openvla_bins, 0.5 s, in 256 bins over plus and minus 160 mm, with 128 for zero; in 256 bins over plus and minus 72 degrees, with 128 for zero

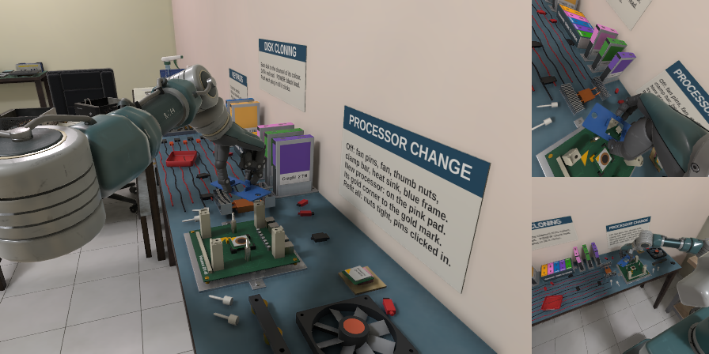R -52 10 767, 3 92 39, 70 -30 65, 46, tips 15 17 124, 24 77 125, 6 77 125, -10 41 57, -22 41 52. Base. Camera 429, -1 -92 -38

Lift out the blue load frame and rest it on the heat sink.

127 89 169 127 75 106 83 128 128 128 128 128 128 128 128 128 128 129 127 128 129 127 128 128 128
